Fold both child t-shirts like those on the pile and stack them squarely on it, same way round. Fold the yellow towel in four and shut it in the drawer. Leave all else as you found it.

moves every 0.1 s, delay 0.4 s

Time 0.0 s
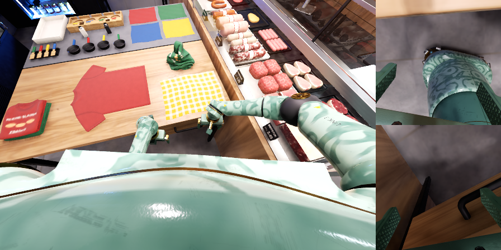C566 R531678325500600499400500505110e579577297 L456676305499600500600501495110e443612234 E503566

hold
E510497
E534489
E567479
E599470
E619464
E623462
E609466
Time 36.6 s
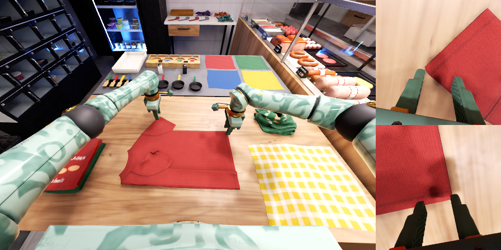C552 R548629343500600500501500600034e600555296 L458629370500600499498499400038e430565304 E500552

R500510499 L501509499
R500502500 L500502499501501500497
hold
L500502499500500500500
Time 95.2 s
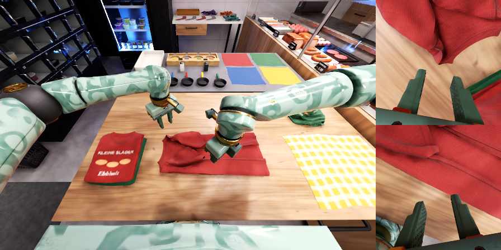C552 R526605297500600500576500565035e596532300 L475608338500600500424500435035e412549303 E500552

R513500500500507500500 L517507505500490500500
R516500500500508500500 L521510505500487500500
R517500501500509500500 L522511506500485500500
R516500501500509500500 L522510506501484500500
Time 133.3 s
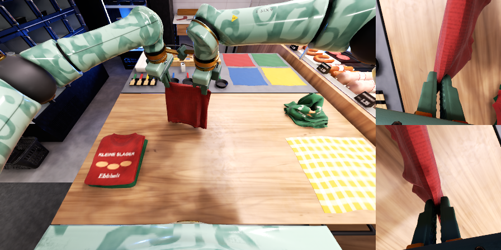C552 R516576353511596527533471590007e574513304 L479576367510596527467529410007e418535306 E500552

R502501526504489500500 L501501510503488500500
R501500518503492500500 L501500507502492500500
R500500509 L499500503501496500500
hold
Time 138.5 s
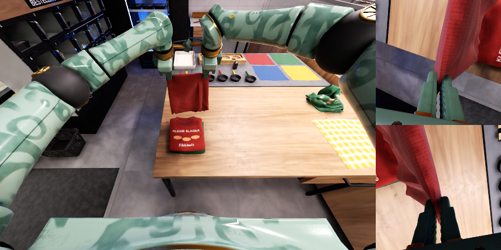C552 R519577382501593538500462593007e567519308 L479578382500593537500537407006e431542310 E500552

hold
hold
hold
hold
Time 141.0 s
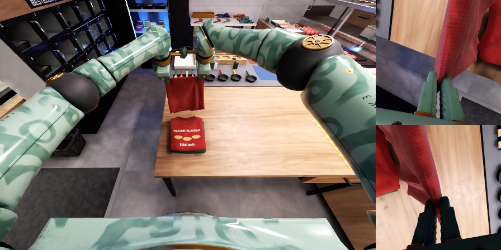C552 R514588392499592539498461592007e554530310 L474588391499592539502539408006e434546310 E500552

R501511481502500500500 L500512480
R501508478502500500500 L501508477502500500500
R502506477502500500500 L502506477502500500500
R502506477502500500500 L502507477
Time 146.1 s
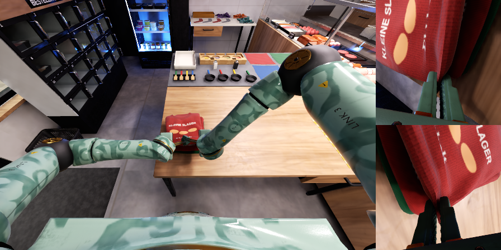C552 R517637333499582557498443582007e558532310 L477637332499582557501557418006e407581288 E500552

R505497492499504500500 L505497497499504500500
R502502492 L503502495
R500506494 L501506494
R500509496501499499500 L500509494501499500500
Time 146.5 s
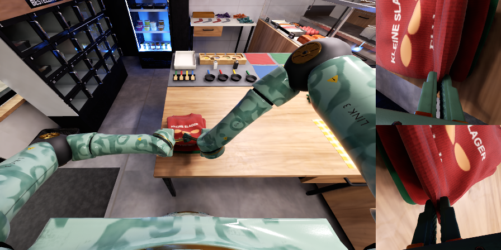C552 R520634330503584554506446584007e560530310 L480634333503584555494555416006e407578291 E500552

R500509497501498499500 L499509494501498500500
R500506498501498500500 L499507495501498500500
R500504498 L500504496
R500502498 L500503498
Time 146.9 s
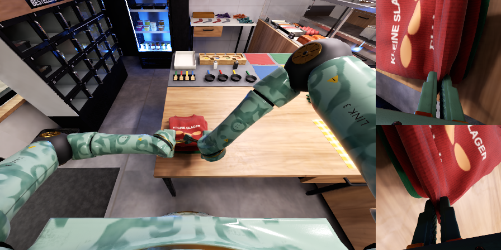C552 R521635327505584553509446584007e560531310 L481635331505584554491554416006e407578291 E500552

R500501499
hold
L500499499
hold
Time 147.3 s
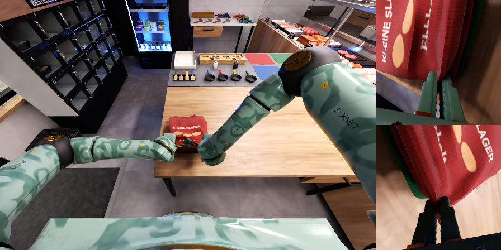C552 R521639327504584554506445584007e558533310 L481639330504584555493555417006e408581289 E500552

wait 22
R499501500498498500500 L499501497498497500500
R498502500497495501500 L498503494496495500500
R498503500497495501500 L498503492496495500500
R498503500497496500511 L497502493497496500512
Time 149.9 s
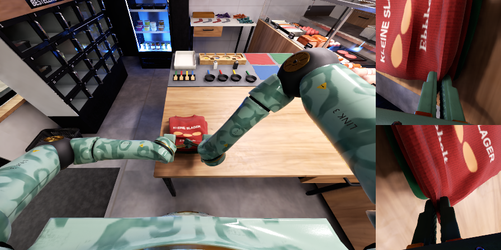C552 R521639326504584554506445584007e558534310 L481639329504584555493555417006e408581289 E500552

Re507504500 L498501496
R499499499500499500510 L499500499500499500510
R501498499 L500498499500499500500
R501497498 L500497498
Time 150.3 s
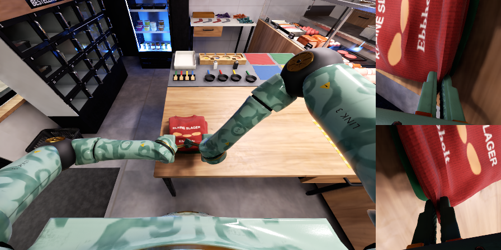C552 R520640326501586551502449586007e560534310 L480640327501586551498551414007e408582289 E500552

R500495494499500500500 L500494494499500500500
R500491490498500500500 L500491490498500500500
R501487487496500500500 L499487487496500500500
R503483485494500500500 L497483485494500500500
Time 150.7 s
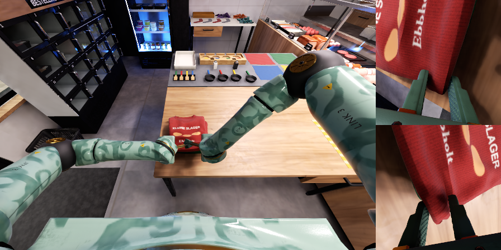C552 R520640326500586550500450586028e562535310 L480640326500586550500550414028e408582289 E500552

R505479486491500500500 L495479486491500500500
R508476488489500500500 L492476489489500500500
R514472492487500500500e535477491 L486471493487500500500e495490503
R521468496487500500500e548483487 L480468496486500501500e482470508
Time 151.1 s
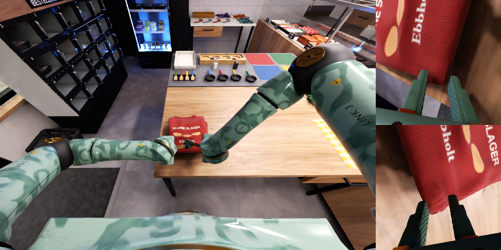C552 R520636323500588547500453588028e563531310 L479636322500588547500547412028e407582289 E500552

R525466500487500500500e553489482 L475467500486500500500e479458509
R527467505486500500500e552495480 L473465505486499500500e478465502
R528469507486500500500e544496479 L472468508486500500500
R527472510487500500500e530493482 L473472511487500500500
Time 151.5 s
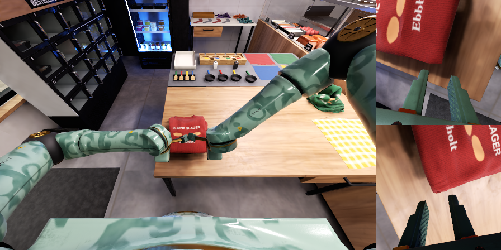C552 R524625317500594533500467594028e574521307 L476625317501595533500533405028e403576290 E500552

R521479509489500500500 L479478510489500500500
R514486506492500500500 L486486507492500500500
R507494503 L492493503
R502498501
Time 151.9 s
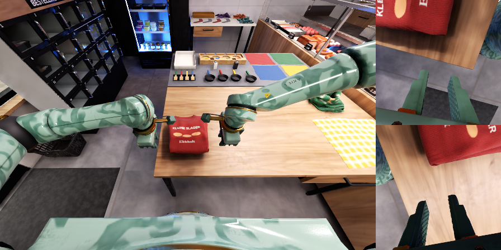C552 R536611319500599513500487599028e595517299 L464611319501599512500512401028e394561292 E500552

hold
hold
hold
B501497499
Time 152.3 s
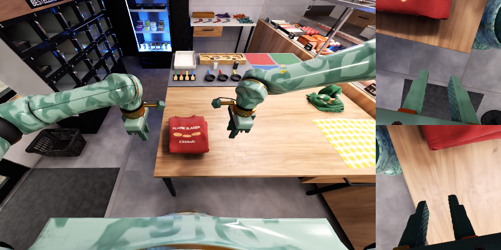C552 R542605322499600500500500600028e601515295 L457605322501600500500500400028e391555291 E500552

B504491497
B507483496
L503500501 B510476494
B512470492
B514465490
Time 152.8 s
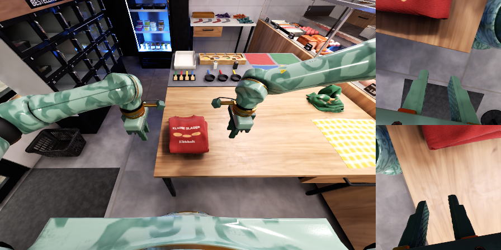C552 R542604322500600501500499600028e601515295 L457605322501600500500500400028e391555291 E500552

B517459489
B519454487
R501500500499500500500 B521449486
B522444485
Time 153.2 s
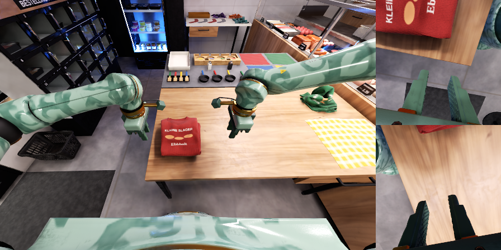C552 R542605322500600501500499600028e601515295 L457605322501600500500500400028e391555291 E500552

B524441484
B525439483
R501500500 B525437483
B526436483
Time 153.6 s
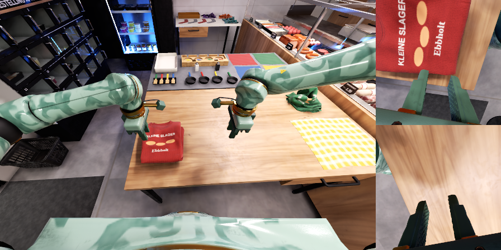C552 R542604322500600500500500600028e601515295 L457605322501600500500500400028e391555291 E500552

L500499499 B526435483
B526436483
B525436483
B525438483
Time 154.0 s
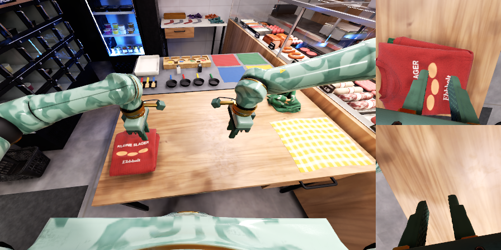C552 R542605322500600500500500600028e601515295 L457605322501600500500500400028e391555291 E500552

B524441484
B522444484
B521448486
B519453487
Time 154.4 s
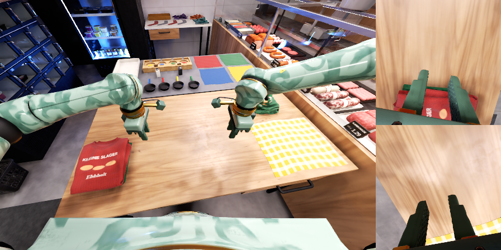C552 R542605322500600500500500600028e601515295 L457605322501600500500500400028e391555291 E500552

B517457488
B515463490
B513469492
B510475493
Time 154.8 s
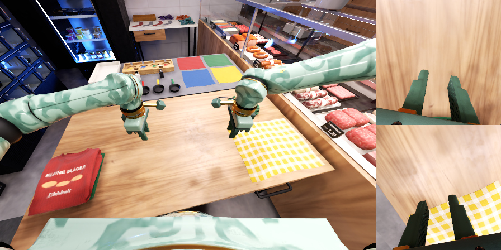C552 R542605322499600500500500600028e600515295 L457605322500600500500500400028e390555291 E500552

B508481495
B505489497
B502496499
hold
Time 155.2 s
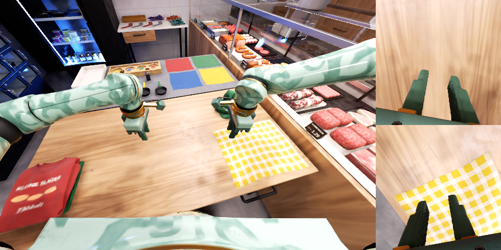C552 R542605322499600500500500600028e600515295 L457605322500600500500500400028e390555291 E500552

hold
hold
hold
hold
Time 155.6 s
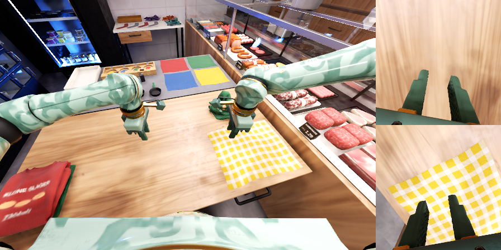C552 R542605322499600500500500600028e600515295 L457605322500600500500500400028e390555291 E500552

hold
hold
R500504500e503510501 L500504500e499498502
R500513500e506523502 L500513500e498500504
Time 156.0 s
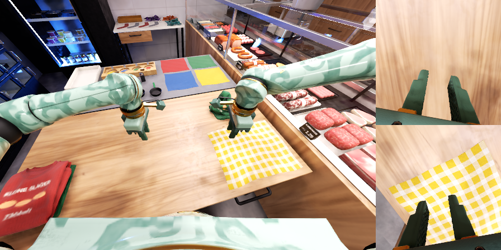C552 R542605322500600500500500600028e600515295 L457605322501600500500500400028e391555291 E500552

R500521500e508532504 L500521500e498506505
R500525500e507535504 L500524500e498511505
R500523500e506533504 L500522500e498513505
R500520499e506530503 L500519500e498513505
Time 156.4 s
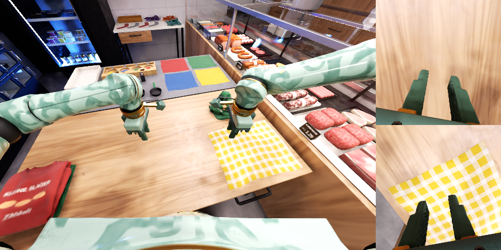C552 R542605322500600500500500600028e601516295 L457605322501600500500500400028e391554292 E500552

R501517499e506528503 L500517500e498512505
R500515499e506527503 L500515499e498510505
R500509499e506524502 L500509499e498505505
Re504514500 L500502499e498500503
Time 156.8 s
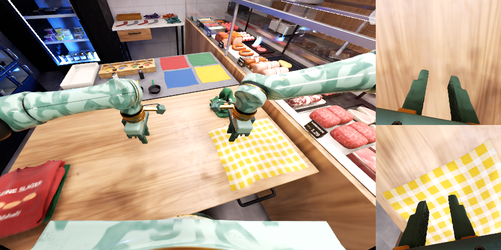C552 R542607319500600500500500600028e604523294 L457607319500600500500500400028e390550291 E500552

Le499498501
hold
hold
hold
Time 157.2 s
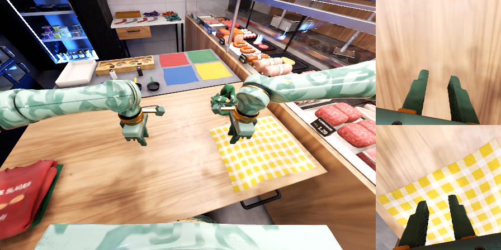C552 R542605316500600500500500600028e607526292 L457605316500600501500501400028e389546290 E500552

L500500500 E492497
E471488
E444476
E427468
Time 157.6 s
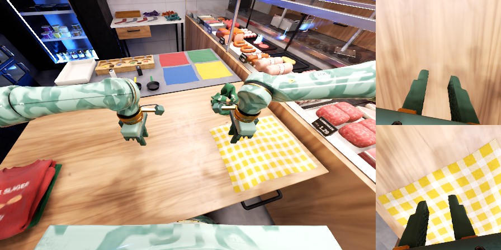C552 R542604316500600500500500600028e607527292 L457604316501600500500500400028e389545290 E500552

E430470
E454480
hold
hold
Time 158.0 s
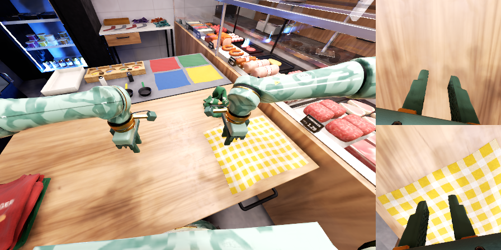C549 R533605319500600500489500599028e600527302 L449605310500600500510500401028e383546278 E494549

hold
hold
hold
hold
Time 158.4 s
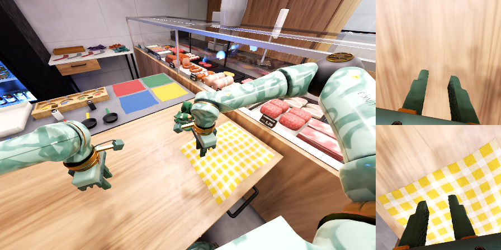C543 R512607324500600500466500594028e581529323 L431607295500600501533500406028e376548248 E480543

R500497506501503501503
R500493514502507502507
R500490521504512503500
R500488526505515504506
R500487528506516505500
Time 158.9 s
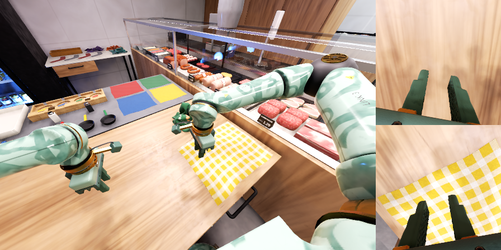C543 R511607324500600500466500594028e580529324 L431607294500600501534500406028e376548247 E480543

R500487529506516505504
R500488528505515505500
R499489527505515505505
R499490527506516505500
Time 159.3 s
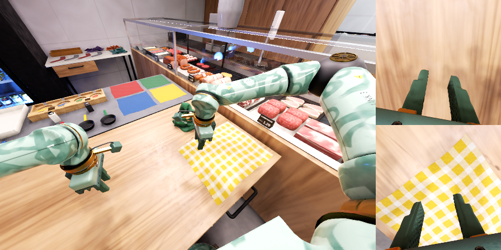C543 R511602334495600507485493599041e582529323 L431607294500600501534500406028e375548247 E480543

R500490527506516505505
R500491527506516504500
R499492526506516504505
R499494525505516505500
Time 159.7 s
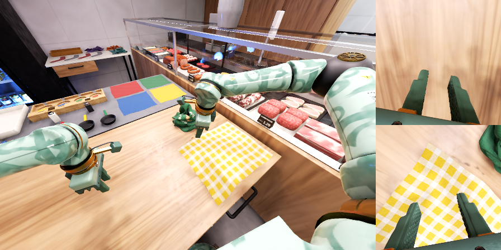C543 R510597347490598517510484598050e585528322 L431607294500600501534500406028e375548247 E480543

R499495525505515506503
R499495525505514507500
R498495524505514509503
R498496524505514510500
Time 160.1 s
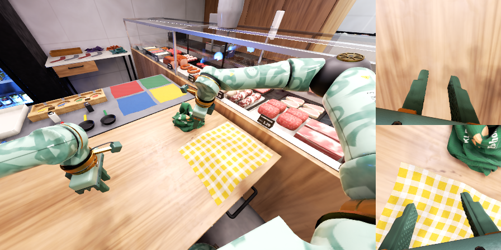C543 R510594359489596527535478591060e584529322 L431607294500600501534500406028e376548247 E480543

R498496524505514510503
R498497523505514510500
R497496522505513510503
R498496522504513510500
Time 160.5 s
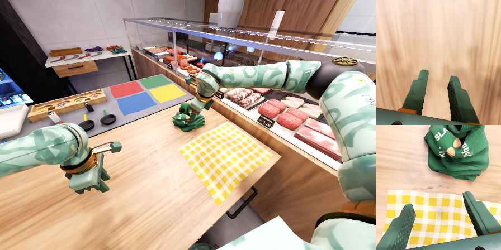C543 R509592370485592537557478579066e584531322 L431607294500600501534500406028e376548247 E480543

R498496523504513510503
R498497522505513509500
R498497521505514509504
R497497521505514510500e494505502
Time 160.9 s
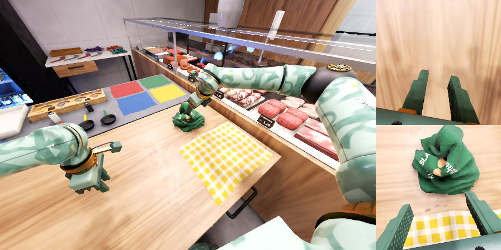C543 R508591380480586547575483563072e584535323 L431607294500600501534500406028e375548247 E480543

R498498520505513510500
R499498516504510508500
R499498511503507506500
R499499505501504503500
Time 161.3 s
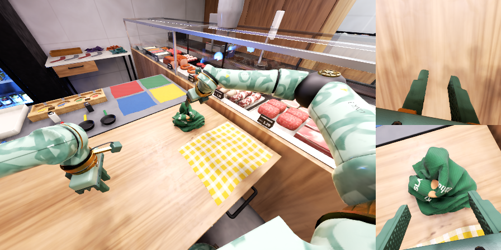C543 R507590391479580556589492545079e582538324 L431607294500600501534500406028e375548247 E480543

hold
hold
R501499500
R500500501501500500503
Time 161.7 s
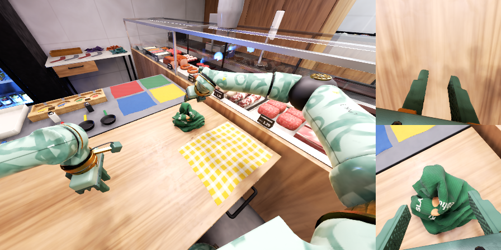C543 R506589397479575563595500532079e579541325 L431607294500600500534500406028e375548247 E480543

R498504503
R496508506502500500500
R494513510504500501500
R492517513504500501505
R492519515505500501500
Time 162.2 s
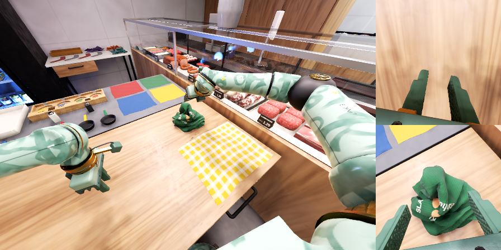C543 R506589397479574564595500531082e579541325 L431607294500600501534500406028e375548247 E480543

R491519515506500502503
R492518516506500502500
R492517516505500502500
R492517516504500501500
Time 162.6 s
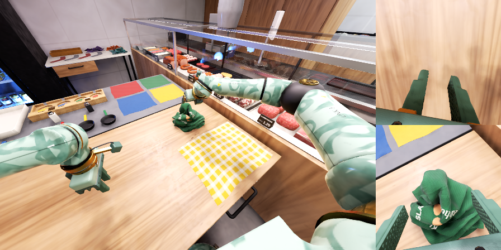C543 R503595402478571567595500531087e575545326 L431607294500600501534500406028e375548247 E480543

R493518517503500501500
R494518518503500501500
R495516517
R496513514502500500500
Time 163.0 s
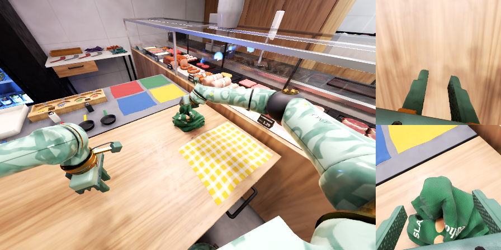C543 R499604409476565572595500531090e568552326 L431607294500600501534500406028e375548247 E480543

R497508510
R499504505
hold
hold
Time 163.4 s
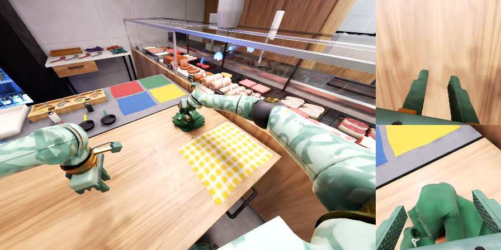C543 R496612417476563574595500531090e559559326 L431607294500600501534500406028e376548247 E480543

hold
hold
hold
R501498500
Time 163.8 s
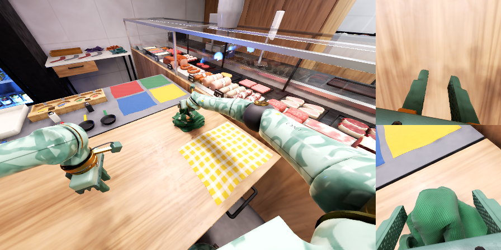C543 R496614420476562575595499531090e554561325 L431607294500600501534500406028e376548247 E480543

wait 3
R500499500500500501481
hold
hold
R500500499
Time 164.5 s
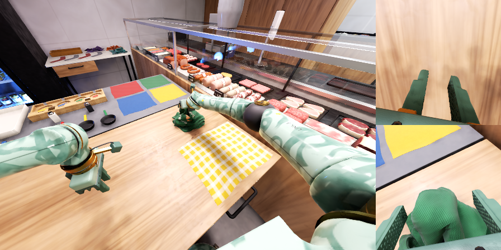C543 R496614420476562575595499531090e554561325 L431607294500600500534500406028e376548247 E480543

R500500499500500500481
hold
hold
hold
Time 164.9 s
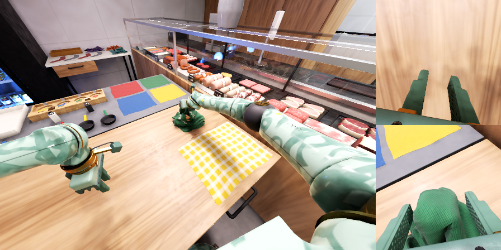C543 R496614420475561575595500531071e554561325 L431607294500600500534500406028e376548247 E480543

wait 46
R500499500501500500490
R500499500501500500490
R500499499500500500490
hold
hold
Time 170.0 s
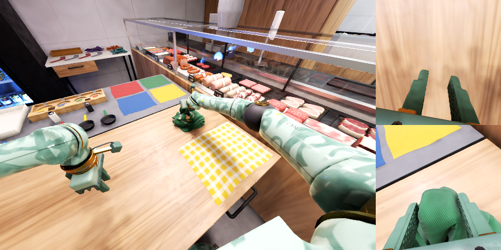C543 R496614420475561575595500531052e554561325 L431607294500600500534500406028e376548247 E480543

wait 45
R500500500500500500490
R500500500500500500490
R500499499500500500490
hold
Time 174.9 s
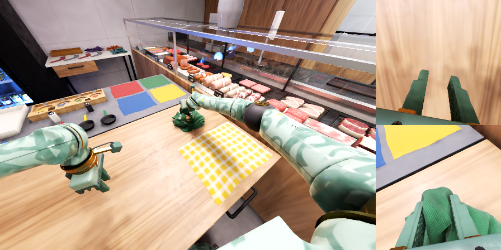C543 R496614420475561575595500531033e554561325 L431607294500600500534500406028e376548247 E480543

hold
hold
R500499500500500500492
R500499500500500500492
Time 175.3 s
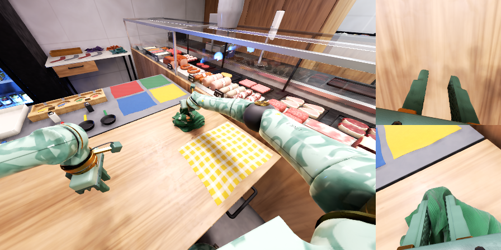C543 R496614420475561575595500531015e554561325 L431607294500600500534500406028e376548247 E480543

hold
hold
hold
hold
